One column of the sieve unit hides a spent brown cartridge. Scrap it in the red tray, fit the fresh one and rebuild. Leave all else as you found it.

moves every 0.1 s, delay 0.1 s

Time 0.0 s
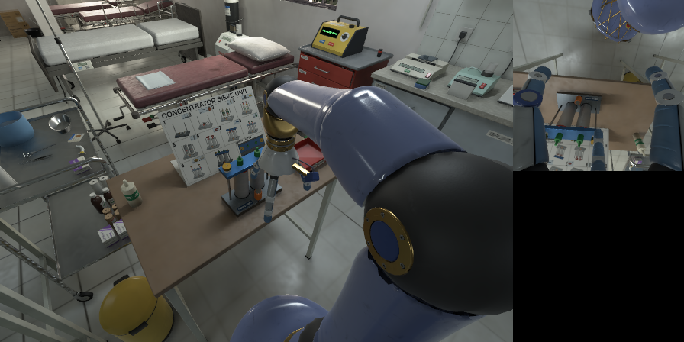C544 R513609351500600500403500477142t500418647i571541647m429541647e532530273

hold
R500497500
R500490500e500491500
R500481500e500482500
R500476500e500477500
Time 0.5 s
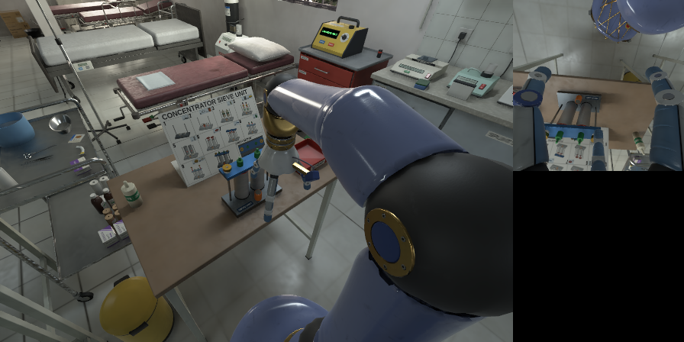C544 R513608351500600500403500477142t500418647i571541647m429541647e532530273

R500476500e500478500
R500479500e500478500
R500487500e500482501
hold
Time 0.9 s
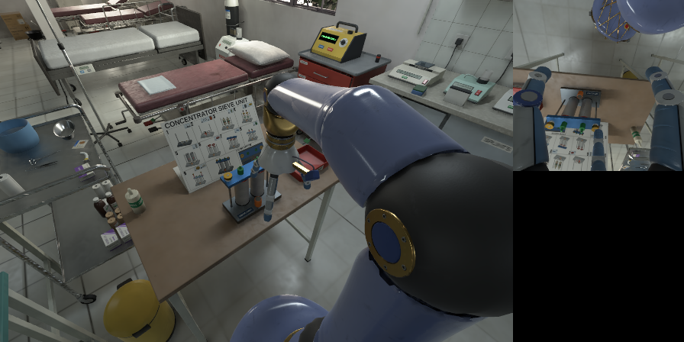C544 R513609351500600500403500477142t500418647i571541647m429541647e532530273

hold
hold
hold
hold
B501500501
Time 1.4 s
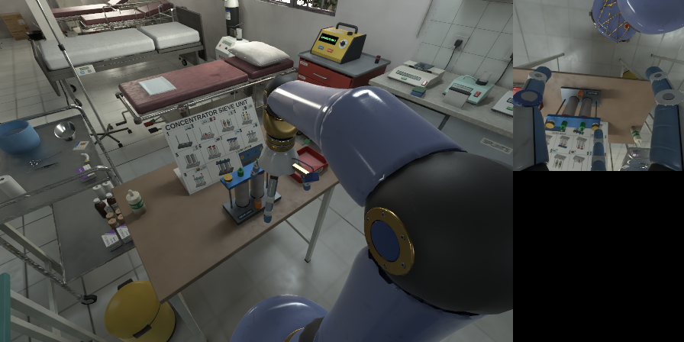C544 R513609351500600500403500477142t500418647i571541647m429541647e532530273

B505498506
B513496513
B520494520
R500500502 B527492527
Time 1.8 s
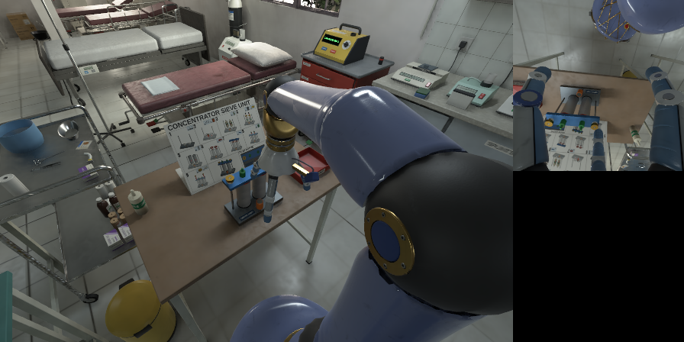C543 R513609351500600501403500477142t500418647i571541647m429541647e532530275

B533490534
B539489540
B543488543
B546487546
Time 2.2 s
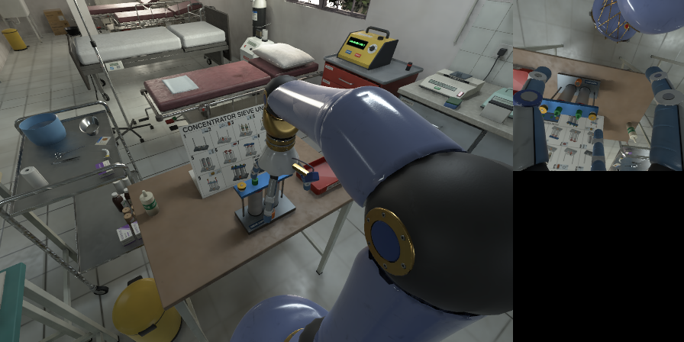C544 R513609351500600500403500477142t500418647i571541647m429541647e532530276

B547487547
B547487548
B546487547
B544488545
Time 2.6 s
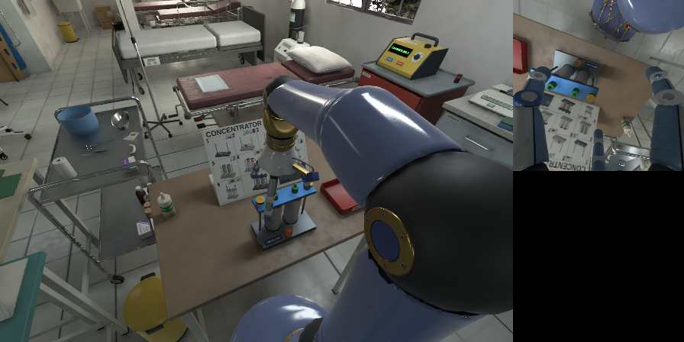C544 R513609351500600500403500477142t500418647i571541647m429541647e532530276

B540489540
B534490535
B529491529
B522493522
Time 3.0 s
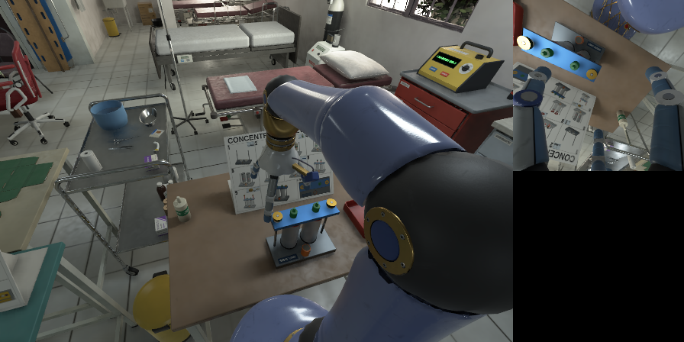C544 R513609351500600500403500477142t500418647i571541647m429541647e532530274

B515495515
hold
hold
hold
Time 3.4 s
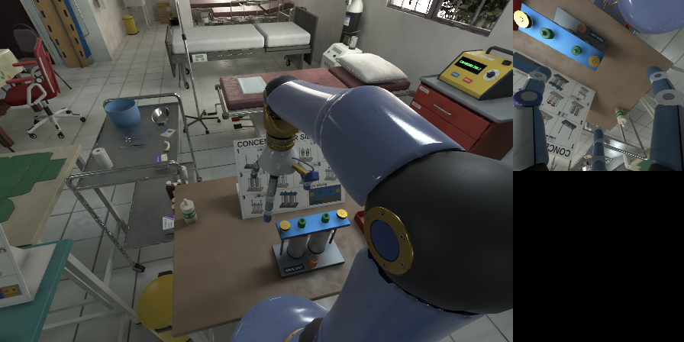C544 R513609351500600500403500477142t500418647i571541647m429541647e532530273

hold
hold
hold
R503501500500508500500t500502500i499499500m501499500
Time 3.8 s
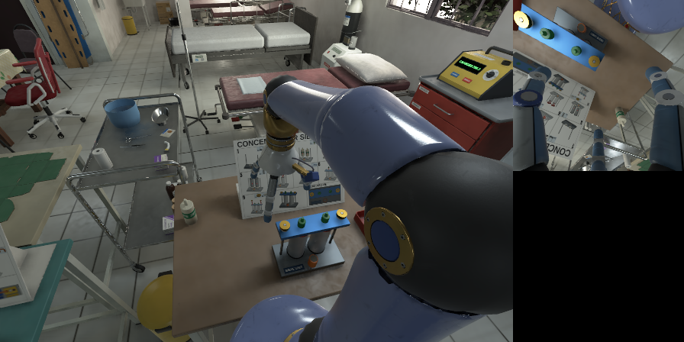C544 R513609351500600500403500477142t500418647i571541647m429541647e532530273

R508503501500519500500t500507503i490495504m510495504
R513504502500531500500t500502500i498499500m502499500
R517506502500541500500t500503499i498499499m502499499
R520507502500547500500
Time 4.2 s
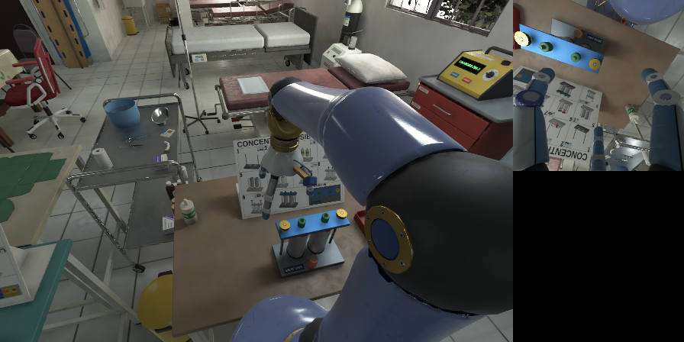C544 R517610352500600500401500510137t500422648i566538648m434538648e532530273

R521507502500549500500t500505499i497498499m503498499
R521507502500551500500t500509500i492496500m508495500
R520507502500551500500t500510502i486492503m514492503
R520507502500551500500t500499500i500500499m500500499
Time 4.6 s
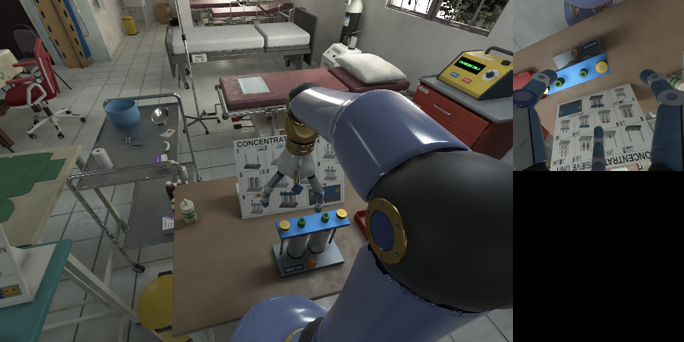C544 R526614353500600500433500574123t500430647i560535647m440535647e533530274

R521508502500551500500t500501500i499499499m501500499
R521508502500551499500t500506499i496498498m504498498
R521507502500551499500t500510499i492495499m508495499
R521507503500551500500t500510500i491494500m509494500
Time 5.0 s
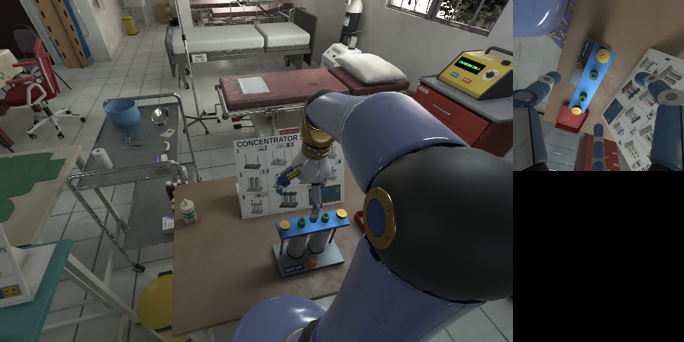C544 R534617354500600500502500600111t500436647i555532647m445532647e533531276

R521507502500551500500t500508500i495497500m505497500
R520507502500551500500t500506500i495498500m505498500
R520507502500551500500t500505500i494497500m506497500
R521507502500551499500t500506500i491495500m509495500
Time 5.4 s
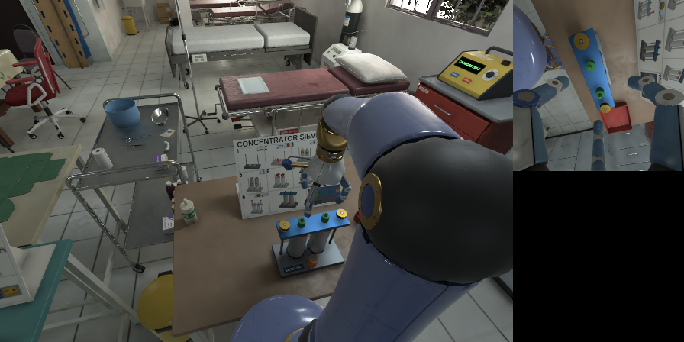C544 R543620355500600500570500572093t500446647i547527647m453527647e533531279

R521507502500550499500t500507500i494496500m506496500
R521507503500551499500t500507500i492495500m508495500
R521507503500551500500t500510500
R520507502500551500500t500512500i491495500m509495500
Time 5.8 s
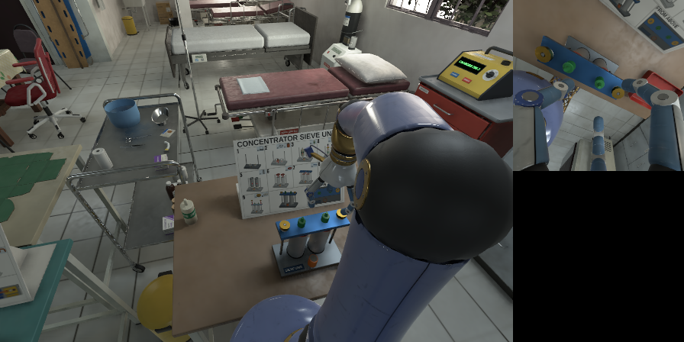C544 R552623356500600500600500505073t500454647i538522647m462522647e533532283

R520507502500551499500t500513497i484491496m516491496
R519507502500548499500t500501500i499499500m501499500
R518506502500544499500t500503501i499499501m501499501
R514505501500534499500t500503501i499499502m501499502
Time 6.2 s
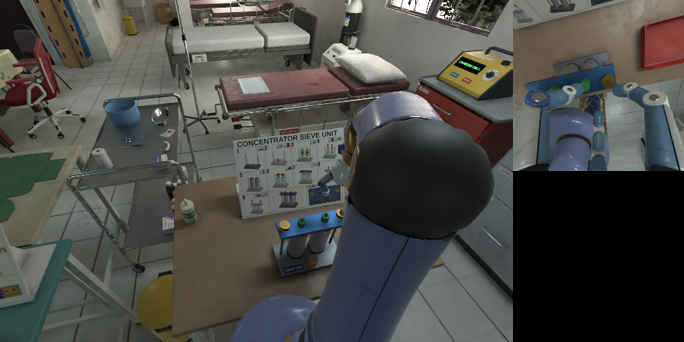C544 R561626357500600499578500437053t500464646i529517646m471517646e533532288

R509503501501522500500t500505500
R505501501501511500500t500507498i492496498m508496498
R502500500t500517494i480489491m520489491
Rt500500501i500501500m500501500
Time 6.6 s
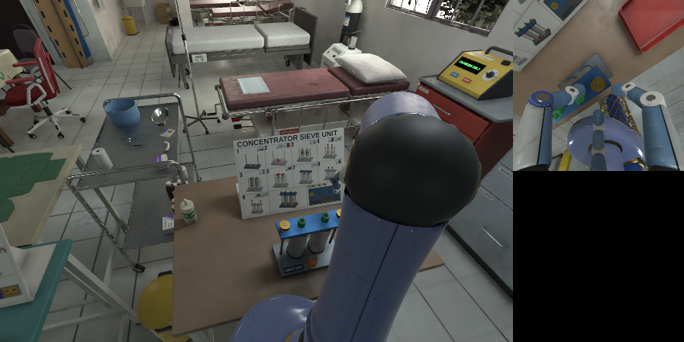C544 R564627357500600500557500418039t500472646i524514646m476514646e533533289

Rt500494502i506503502m494504502
R499501500
R499506501
R499513501i502501501
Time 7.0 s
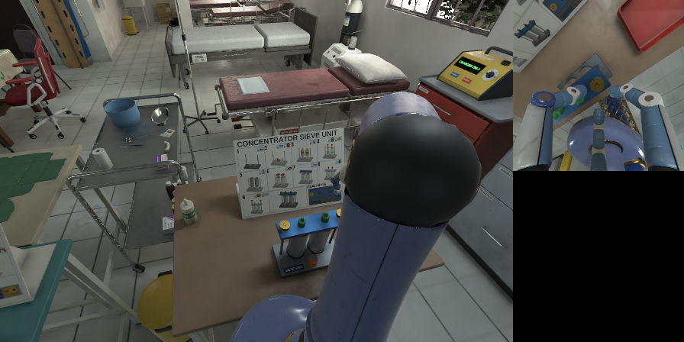C544 R564628357500600500557500418042t500470646i525514646m475515646e533533289

R499520501m499500501
R500523500
R500521500
R500515500t500502500i497499500m502498500
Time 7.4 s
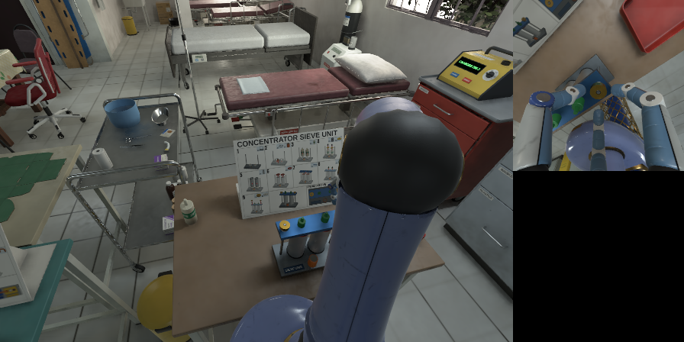C544 R564636357500600500557500418045t500470646i526515647m474515647e533534294

R500508500t500508500i492496500m507496500
R500502500500499500500t500504500i498499499m502499499
Rt500504499i494496498m507496498
R500500500500501500500t500502500i498499500m502499500
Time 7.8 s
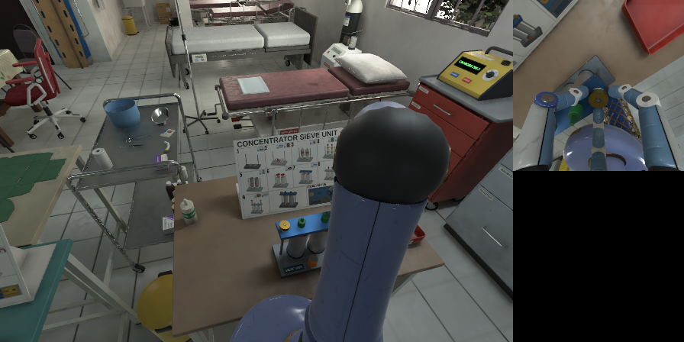C544 R564639357500600500558500418034t500475646i522513646m478513646e533535295

Rt500504501i497498501m503498501
Rt500503501i497499501m503499501
Rt500501500i499499500m502499500
Rt500504498i494497497m506497497
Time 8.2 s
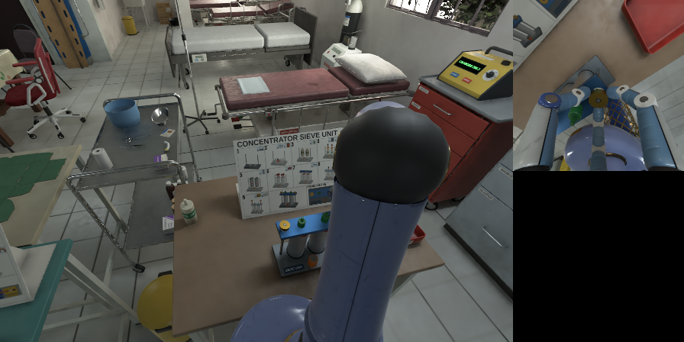C544 R564640357500600500557500418027t500478647i519511647m482511647e532535295

R500499500500496500500t500507496i490494495m509495495
R500499500500475500500t500508496m509495495
R500499500500453500500t500507497
R500499499500442500500t500507497i491493495m510495495
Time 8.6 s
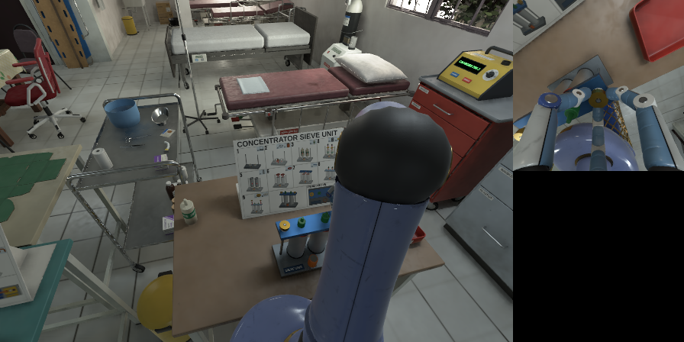C544 R564640357500600500582500442025t500479646i517511646m482509646e533535295

R500499499500439500500t500508497i490492495m511495495
R500499500500439500500t500510496i488491493m512494494
R500499500500439501500i487491493m513494494
R500499500500439501500
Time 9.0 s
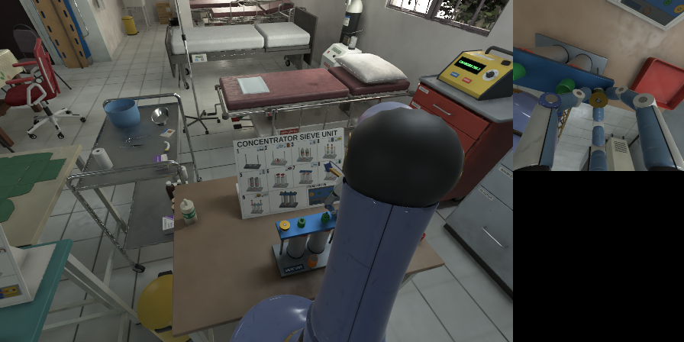C544 R564640357500600500596500527024t500480646i517510646m483510646e535534294

R500499499500439500500
R500499499500439500500
R500499499500439500500
R500499499500439501500
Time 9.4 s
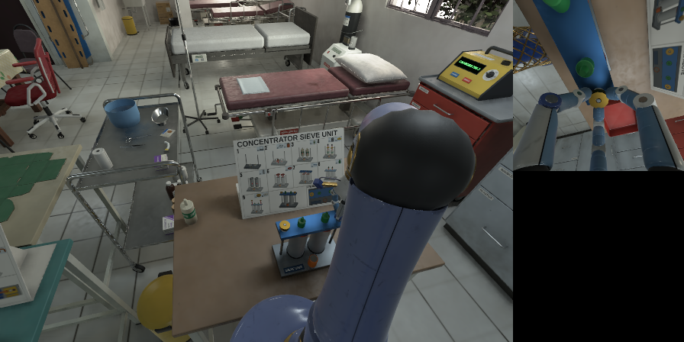C544 R564640357500600500539500592024t500480646i517510646m483510646e537534293

R500499499500438501500
R500499500500439500500
R500499499500439500500
R500499499500439500500
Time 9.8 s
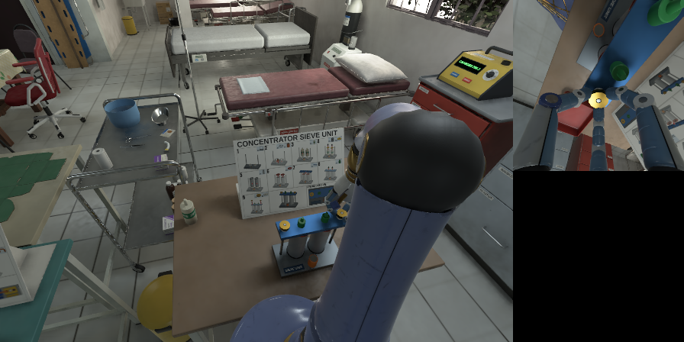C544 R564640357500600500452500588024t500480646i517511646m483510646e538534293

R500499499500439500500
R500499499500439500500
R500499499500439500500
R500499499500439500500
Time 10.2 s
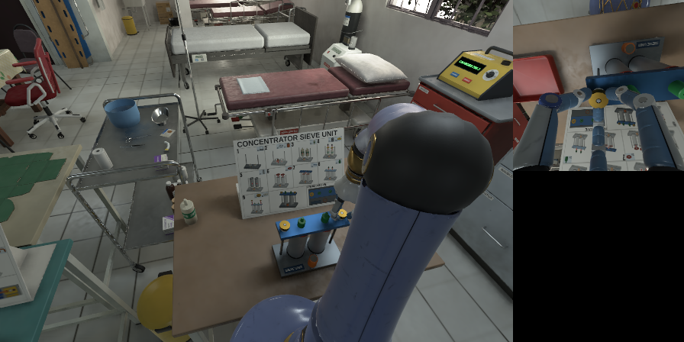C544 R564640357500600500401500517024t500480646i517511646m483510646e539534292

R500499499500443500500t500507497i491492495m510494495
R500499499500465500500t500502499i497497499m504498499
Rt500499500i501500500m500501500
R501499499500500500500i501501500m499501500
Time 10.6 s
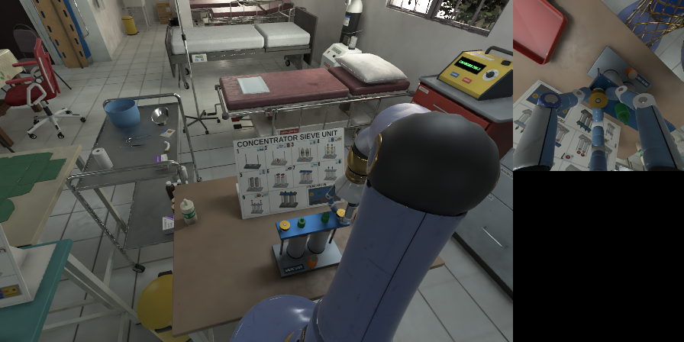C544 R564639357500600500406500465026t500478646i518511646m481510646e540534292

R500499500500506500500t500499500i502501500m499501500
R500495500500527500500t500498500i502502500m499502500
R500491500500548500500t500497500i503502500m499502500
R500488500500559500500t500498500i502501500
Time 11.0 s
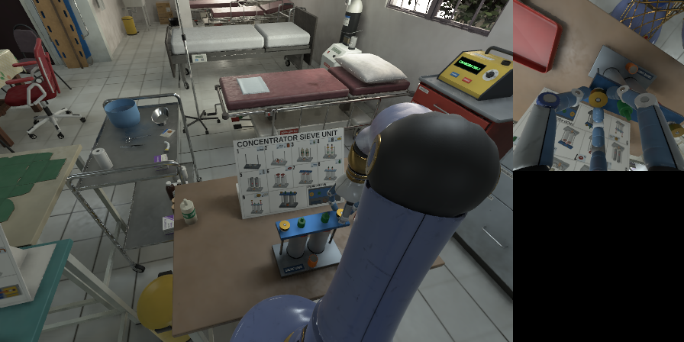C544 R564637357500600500400500501031t500476646i520512646m480512647e539534291

R500488500500561500500i502501500m498501500
R500492500500561500500t500499500
R500497500499560500500i502500500
R500500500499560500500t500499500
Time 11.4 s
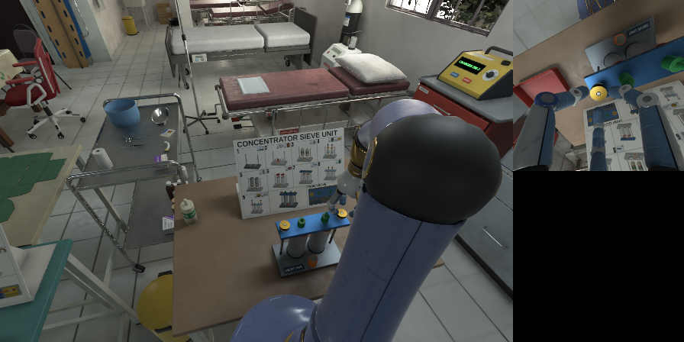C544 R564634357500600500438500579035t500475646i522513646m478513647e538533290

R500500500500561500500m499500500
R500500500500562500500
R500500500500562500500
R500500500500561500500
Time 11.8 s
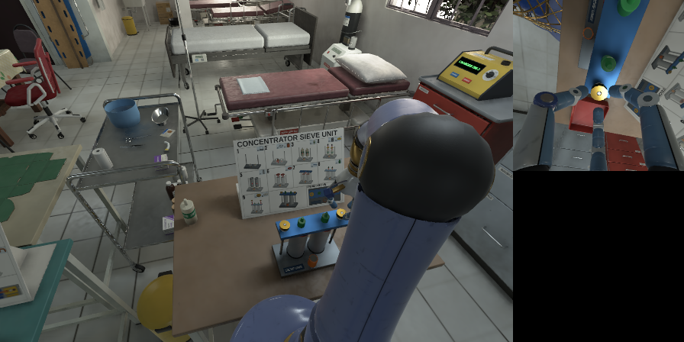C544 R564634357500600500523500597036t500474646i523513646m477513647e537533290

R500500500500561500500
R500500500500560500500
R500500500500561500500
R500500500500561500500
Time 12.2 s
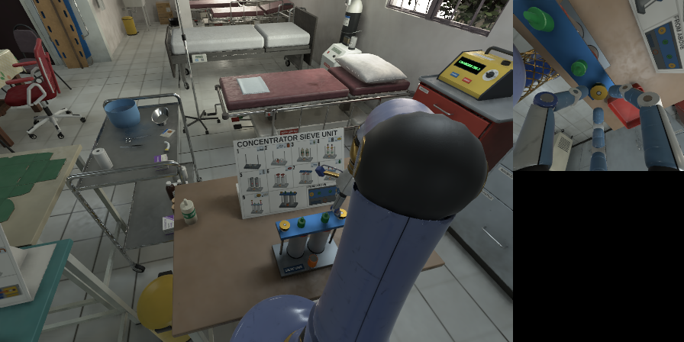C544 R564634357500600500590500543037t500474646i523513646m477513647e536533291

R500500500500561500500
R500505500500561500500
R500511500500561500500
R500512500499561500500
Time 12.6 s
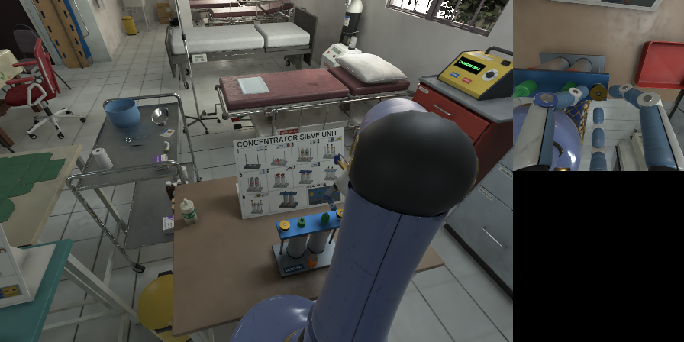C544 R564637357500600500590500456037t500474646i523513646m477513647e535534293

R500509500500556500500t500502500i498499500m503499500
R500505500500535499500t500504500i496498500m505498500
Rt500504500m505498500
R500500500500500500500t500504500i496498500m504497500
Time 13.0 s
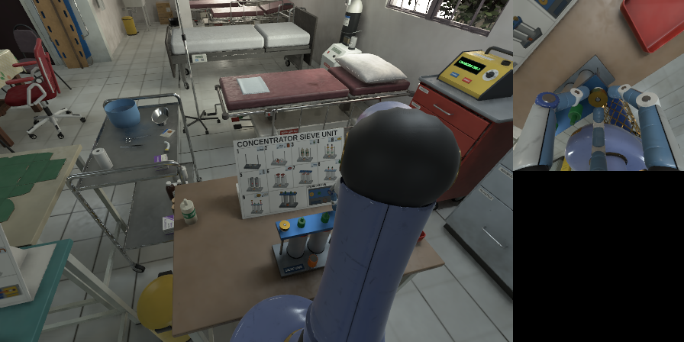C544 R564639357500600500554500416030t500477646i520511646m481511647e534534294

R500500500500493500500t500501500i499500500m501499499
R500500500500473500500t500504498i494497497m506496497
R500500500500452500500t500509496i489493494m512494494
R500499500500441500500t500511495i487491493m514493493
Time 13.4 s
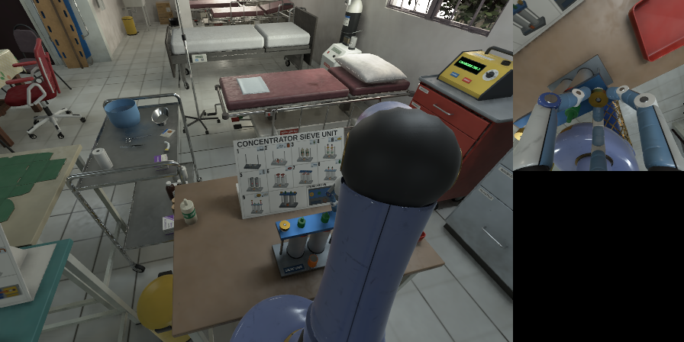C544 R564639357500600500581500442025t500479646i518511646m483509646e535534294

R500499500500439500500
R500499500500439501500
R500499500500439501500
R500499500500438500500
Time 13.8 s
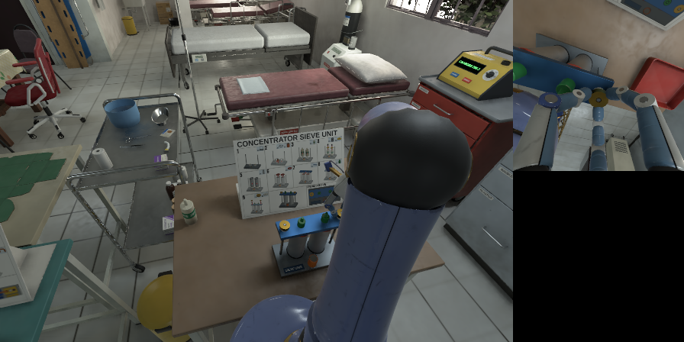C544 R564639357500600500596500527024t500480645i517511645m483509646e536534293

R500499500500439500500
R500499500500439501500
R500499500500439501500
R499499499500439500500
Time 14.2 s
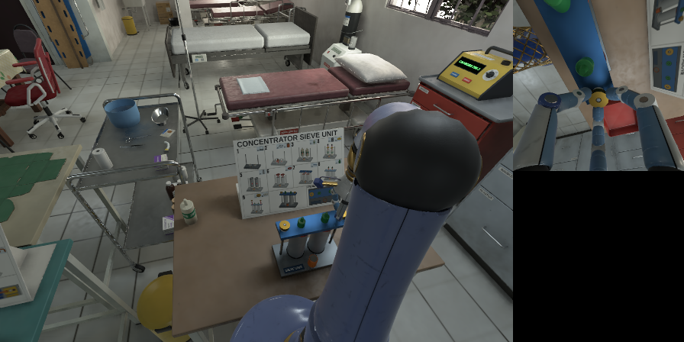C544 R564639357500600500538500592024t500480645i517511645m483509646e537534293

R499499499500439500500
R500499499500438500500
R500499499500439500500t500509496i489490494m514494493
R500499499500439500500
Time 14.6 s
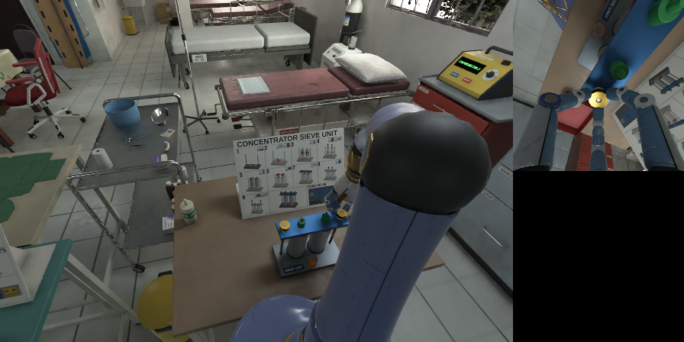C544 R564639357500600501452500587024t500480645i517511645m483510646e539534292

R500499499499439500500
R500499499499439500500
R500499499500440500500
R500499499500439501500
